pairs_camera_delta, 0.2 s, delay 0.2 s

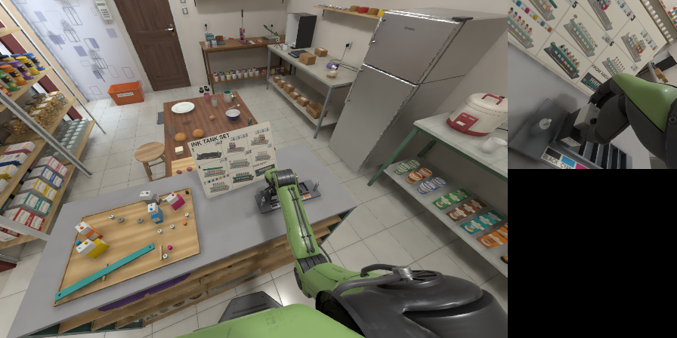R 87 83 800, 15 60 78, -30 -73 62, 36, tips 15 22 124, 24 72 125, 6 72 125, -10 43 56. Base. Camera 759, 0 -66 -75

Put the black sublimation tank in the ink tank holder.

position x=+0 y=+10 z=+10 rotation rx=+0.0 ry=-0.1 rz=+0.0 grip=-13 thumb thumb_x=+0 thumb_y=+2 thumb_z=-1 index index_x=+0 index_y=-1 index_z=-1 middle middle_x=+0 middle_y=-1 middle_z=+0 ring ring_x=+0 ring_y=-1 ring_z=+0 | base forward=+0 left=+0 turn_left=+0.0
